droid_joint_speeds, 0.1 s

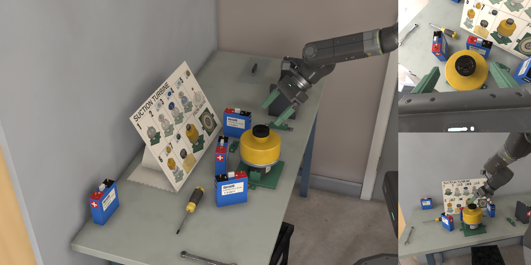R joints 18 20 92 44 40 113, 568 -110 238, 65 26 -71, 37 -93 -1, 99. Torso joints 416. Camera 635 1287 1129, 10 -82 -57, -99 -10 -3

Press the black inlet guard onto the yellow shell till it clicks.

[0.17, -0.24, 0.08, -0.05, 0.23, -0.02, 0.08, 0.000]
